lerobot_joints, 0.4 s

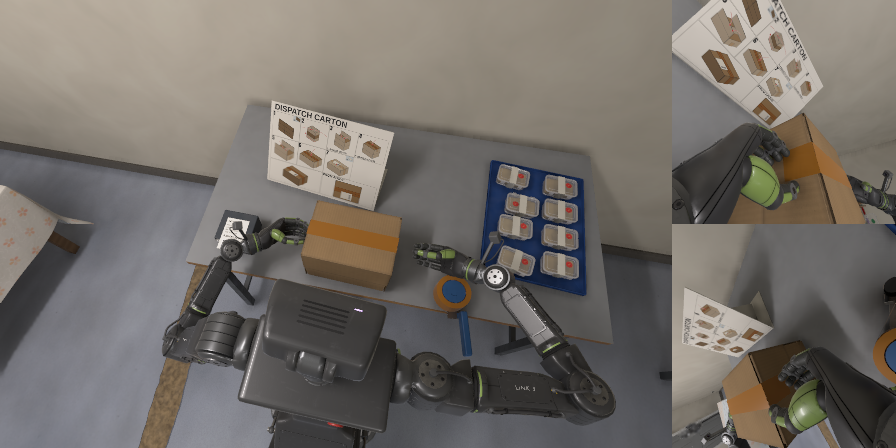R joints 76 88 -91 120 136 -35 72, 394 -201 1004, 0 100 -1, 58 -1 -81, 35, tips 15 22 124, 21 72 125, 4 72 125, -12 73 122, -28 75 109. L joints -8 38 1 118 100 -46 42, 401 143 952, -4 -100 0, -97 4 25, 37, tips 15 -21 124, 21 -72 125, 5 -73 125, -13 -73 122, -28 -75 109. Torso joints 398. Base. Camera -28 -45 1977, 42 9 -90, 19 -98 0
{"right_j1.pos": 76.5, "right_j2.pos": 87.6, "right_j3.pos": -91.0, "right_j4.pos": 120.5, "right_j5.pos": 136.2, "right_j6.pos": -34.7, "right_j7.pos": 71.5, "right_grip.pos": 37, "right_thumb_x.pos": 15.0, "right_thumb_y.pos": 21.6, "right_thumb_z.pos": 124.2, "right_index_x.pos": 21.1, "right_index_y.pos": 71.8, "right_index_z.pos": 125.3, "right_middle_x.pos": 3.9, "right_middle_y.pos": 72.0, "right_middle_z.pos": 124.9, "right_ring_x.pos": -12.3, "right_ring_y.pos": 73.0, "right_ring_z.pos": 121.8, "right_little_x.pos": -27.5, "right_little_y.pos": 74.6, "right_little_z.pos": 109.3, "left_j1.pos": -7.7, "left_j2.pos": 37.6, "left_j3.pos": 0.8, "left_j4.pos": 117.9, "left_j5.pos": 100.5, "left_j6.pos": -46.0, "left_j7.pos": 42.5, "left_grip.pos": 38, "left_thumb_x.pos": 15.2, "left_thumb_y.pos": -21.0, "left_thumb_z.pos": 124.3, "left_index_x.pos": 21.1, "left_index_y.pos": -72.3, "left_index_z.pos": 125.2, "left_middle_x.pos": 4.5, "left_middle_y.pos": -72.8, "left_middle_z.pos": 125.1, "left_ring_x.pos": -12.7, "left_ring_y.pos": -72.9, "left_ring_z.pos": 121.9, "left_little_x.pos": -27.9, "left_little_y.pos": -74.6, "left_little_z.pos": 109.3, "t1.pos": 397.8, "forward.pos": 0.0, "left.pos": 0.0, "turn_left.pos": 0.0}

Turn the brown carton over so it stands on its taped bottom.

{"right_j1.pos": 27.7, "right_j2.pos": 88.8, "right_j3.pos": -43.3, "right_j4.pos": 120.3, "right_j5.pos": 136.3, "right_j6.pos": -34.0, "right_j7.pos": 71.1, "right_grip.pos": 37, "right_thumb_x.pos": 14.7, "right_thumb_y.pos": 21.7, "right_thumb_z.pos": 124.7, "right_index_x.pos": 21.1, "right_index_y.pos": 72.0, "right_index_z.pos": 125.3, "right_middle_x.pos": 3.9, "right_middle_y.pos": 72.6, "right_middle_z.pos": 124.8, "right_ring_x.pos": -12.3, "right_ring_y.pos": 72.9, "right_ring_z.pos": 121.8, "right_little_x.pos": -27.5, "right_little_y.pos": 74.5, "right_little_z.pos": 109.4, "left_j1.pos": -7.9, "left_j2.pos": 37.3, "left_j3.pos": 0.7, "left_j4.pos": 117.4, "left_j5.pos": 100.6, "left_j6.pos": -46.1, "left_j7.pos": 41.7, "left_grip.pos": 38, "left_thumb_x.pos": 15.1, "left_thumb_y.pos": -20.8, "left_thumb_z.pos": 124.3, "left_index_x.pos": 21.1, "left_index_y.pos": -72.0, "left_index_z.pos": 125.4, "left_middle_x.pos": 4.5, "left_middle_y.pos": -72.8, "left_middle_z.pos": 125.1, "left_ring_x.pos": -12.8, "left_ring_y.pos": -72.8, "left_ring_z.pos": 122.0, "left_little_x.pos": -27.7, "left_little_y.pos": -74.6, "left_little_z.pos": 109.3, "t1.pos": 399.7, "forward.pos": -0.1, "left.pos": -0.3, "turn_left.pos": 0.0}
